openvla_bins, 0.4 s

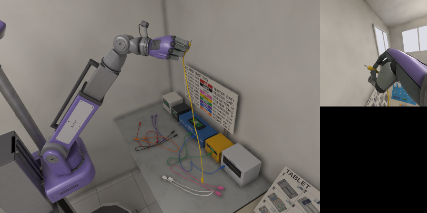R 100 -196 692, 92 18 35, 35 7 -94, 0, tips 18 38 105, 19 57 104, 7 33 70, -8 28 65, -17 31 57. Base. Camera 1098, -12 -81 -57

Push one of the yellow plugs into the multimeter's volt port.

128 128 128 128 128 128 0 128 128 128 128 128 128 128 128 128 128 128 128 128 128 128 128 128 128
